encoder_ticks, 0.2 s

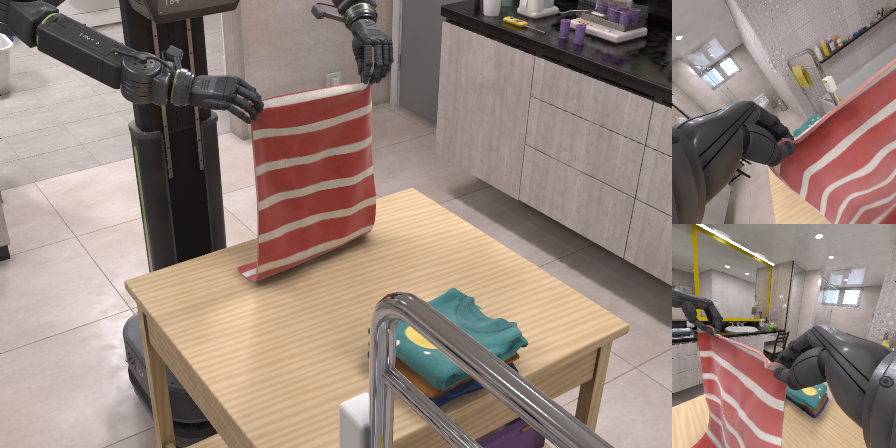R joints 88 51 -107 86 9 21 113, 614 -125 1193, 6 75 -66, 82 34 46, 0, tips 13 36 103, 18 47 106, 4 49 105, -10 43 103, -24 45 92. L joints 77 48 -82 108 34 -52 72, 612 120 1194, 32 -23 -92, -93 10 -35, 0, tips 15 -37 103, 18 -48 105, 4 -47 105, -11 -42 102, -23 -45 92. Torso joints 909. Base. Camera 1897 -773 1776, -73 47 -50, 54 84 -1
3044,2627,835,3021,2149,2286,3328,0,13,36,103,18,47,106,4,49,105,-10,43,103,-24,45,92,2924,2597,1113,3282,2434,1458,2869,0,15,-37,103,18,-48,105,4,-47,105,-11,-42,102,-23,-45,92,909,0,0,2048

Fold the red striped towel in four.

3012,2577,845,2927,2157,2324,3321,0,15,52,96,17,36,101,4,45,103,-10,43,103,-23,45,92,2912,2566,1104,3208,2436,1498,2849,0,15,-52,96,17,-38,101,4,-43,103,-11,-42,102,-23,-45,92,909,0,0,2048
